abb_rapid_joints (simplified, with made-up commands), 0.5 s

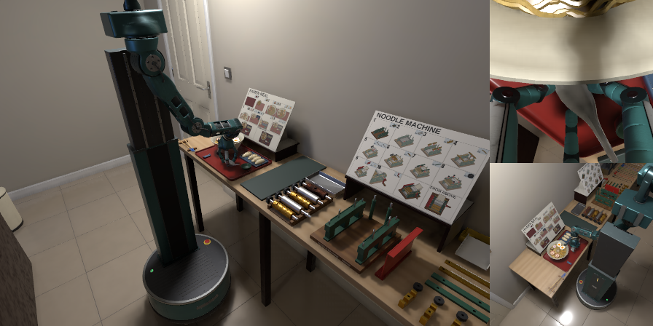R joints -94 20 60 35 -96 68, -6 367 26, 3 0 -100, 90 44 3, 48, tips 0 -33 152, 29 17 152, -27 16 152. Torso joints 833. Base. Camera 1233 -346 836, -72 48 -50, 58 81 -5
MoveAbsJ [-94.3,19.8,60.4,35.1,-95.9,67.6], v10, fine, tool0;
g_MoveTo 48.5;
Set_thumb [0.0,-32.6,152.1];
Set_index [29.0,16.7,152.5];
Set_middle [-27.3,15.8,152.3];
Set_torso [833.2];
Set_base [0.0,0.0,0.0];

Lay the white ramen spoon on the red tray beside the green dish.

MoveAbsJ [-94.3,19.6,60.5,35.1,-95.8,67.5], v10, fine, tool0;
g_MoveTo 57.3;
Set_thumb [0.0,-36.6,152.2];
Set_index [33.5,19.6,152.7];
Set_middle [-31.4,18.4,152.4];
